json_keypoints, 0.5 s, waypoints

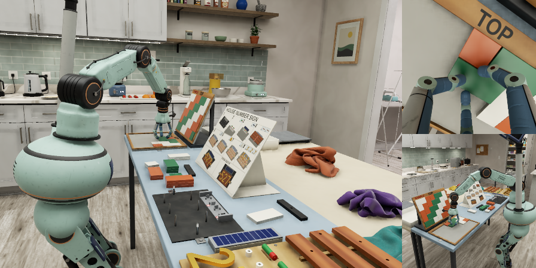R 436 482 835, 2 14 -99, -8 -99 -14, 32, tips 0 -14 142, 28 8 146, -28 9 146. Base. Camera -75 -1190 1232, 41 89 -21, 91 -41 3
{"arm": {"points": [434.1, 465.0, 954.0, 438.2, 507.5, 838.9, 434.0, 455.8, 831.6], "thumb": [0.0, -14.1, 141.7], "index": [28.1, 8.4, 146.0], "middle": [-27.9, 8.6, 146.1]}, "base": [0.0, 0.0, 0.000]}

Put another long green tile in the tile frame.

{"arm": {"points": [434.5, 466.1, 959.4, 440.2, 526.2, 846.6, 433.0, 439.1, 834.4], "thumb": [0.0, -46.1, 147.1], "index": [42.1, 20.8, 146.9], "middle": [-41.9, 20.5, 147.0]}, "base": [0.0, -0.2, 0.000]}
